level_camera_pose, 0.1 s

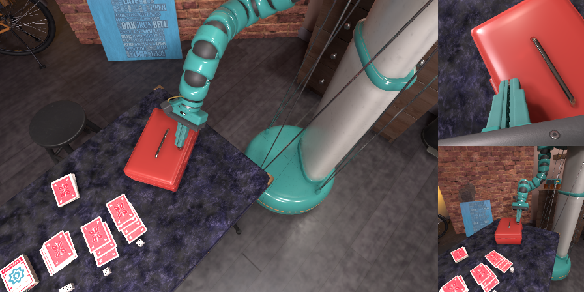R -137 722 394, -31 82 -48, -84 1 54, 1. Camera 835, -2 89 46, 100 2 0
R466681348469582452416501554001

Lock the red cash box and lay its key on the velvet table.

R466680349478582447408500539000
